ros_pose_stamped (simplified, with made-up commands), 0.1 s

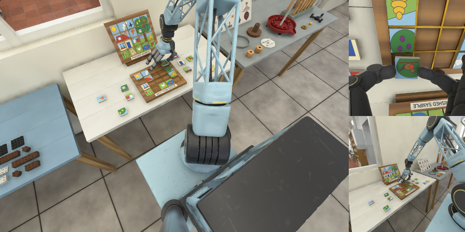R 712 -222 53, 10 11 -99, 6 99 12, 39, tips 0 -33 158, 30 113 167, 0 30 160, -30 112 166. Camera -7 167 804, 38 -25 -89, -55 -83 0
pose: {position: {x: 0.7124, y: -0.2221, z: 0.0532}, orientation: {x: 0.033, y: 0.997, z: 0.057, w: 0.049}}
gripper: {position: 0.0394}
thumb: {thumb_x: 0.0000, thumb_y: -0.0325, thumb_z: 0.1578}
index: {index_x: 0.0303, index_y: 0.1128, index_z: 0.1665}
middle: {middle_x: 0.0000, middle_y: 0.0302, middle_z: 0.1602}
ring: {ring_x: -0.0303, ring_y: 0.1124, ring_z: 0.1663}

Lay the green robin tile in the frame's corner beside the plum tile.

pose: {position: {x: 0.7155, y: -0.2287, z: 0.0524}, orientation: {x: 0.019, y: 0.997, z: 0.058, w: 0.053}}
gripper: {position: 0.0245}
thumb: {thumb_x: 0.0000, thumb_y: -0.0307, thumb_z: 0.1570}
index: {index_x: 0.0303, index_y: 0.1127, index_z: 0.1666}
middle: {middle_x: 0.0000, middle_y: 0.0280, middle_z: 0.1592}
ring: {ring_x: -0.0303, ring_y: 0.1125, ring_z: 0.1662}
